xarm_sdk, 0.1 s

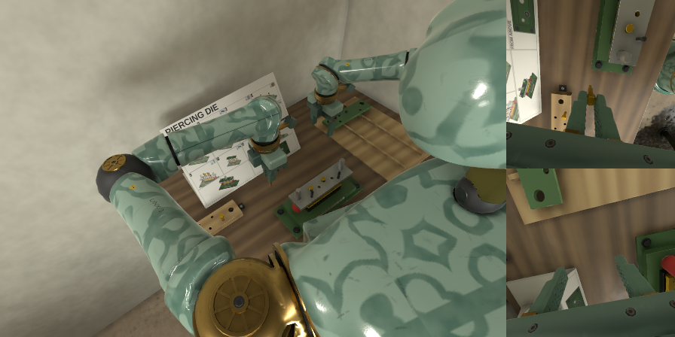R 564 -160 115, 0 0 -100, -97 -26 0, 68. L 394 96 196, -1 0 -100, -99 -16 0, 12. Base. Camera -12 215 779, 60 -12 -79, -33 -94 -12
right.set_servo_cartesian([564.1, -159.7, 114.6, 180.0, 0.0, -74.9])
right.set_gripper_position(525)
left.set_servo_cartesian([394.4, 96.0, 195.9, 179.8, 0.3, -80.6])
left.set_gripper_position(95)
base.move(0.0, 0.0, 0.0)

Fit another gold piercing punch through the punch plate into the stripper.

right.set_servo_cartesian([564.0, -159.4, 114.7, 180.0, 0.0, -74.9])
left.set_servo_cartesian([382.4, 42.2, 195.4, 180.1, -0.1, -78.6])
left.set_gripper_position(2)
